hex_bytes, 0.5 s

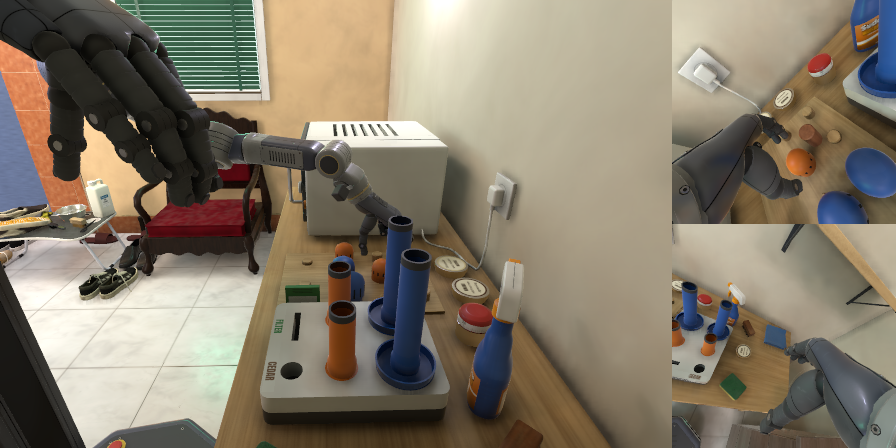R -146 76 249, 0 100 0, 97 0 -25, 96, tips 15 -12 123, 21 106 124, 4 106 125, -13 107 122, -28 104 102. L 106 408 717, 0 100 0, -99 0 15, 66, tips 15 -6 124, 24 -87 125, 7 -87 125, -10 -40 66, -21 -39 59. Base. Camera 488, 0 43 90, 100 0 0

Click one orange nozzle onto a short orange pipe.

80080080080080080000080080080080080080080080080080080080080080080080980490D8008008007A77FB77F8028018818027FF881801800800800800800800800800800
